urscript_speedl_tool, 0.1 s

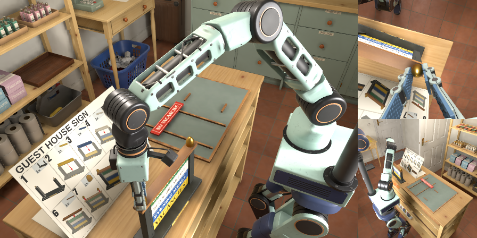R -103 641 431, 0 100 -1, 6 -1 -100, 24. Base. Camera 860, -1 66 75, 100 1 0

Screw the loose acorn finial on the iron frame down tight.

speedl(in_tool([-0.002, -0.004, 0.001, 0.00, 0.03, 2.06]), a=5)
rq_move(229)
set_base([0.000, 0.000, 0.00])
